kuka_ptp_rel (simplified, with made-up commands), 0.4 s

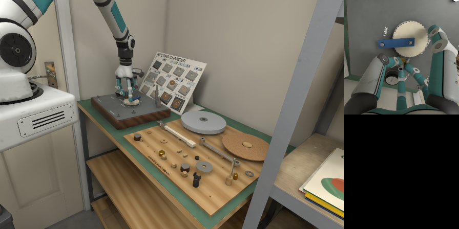R joints -14 41 94 0 45 -112, 619 139 89, 0 0 -100, -59 81 0, 13, tips 0 -14 144, 89 -29 145, 8 12 145, -9 12 145, -89 -29 146. Torso joints 755. Base. Camera -137 -542 436, 81 43 -41, 50 -86 8

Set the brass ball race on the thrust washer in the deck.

PTP_REL {A1 0.01, A2 1.14, A3 -0.44, A4 0.01, A5 -0.64, A6 -0.02}
GRIP(0.0)
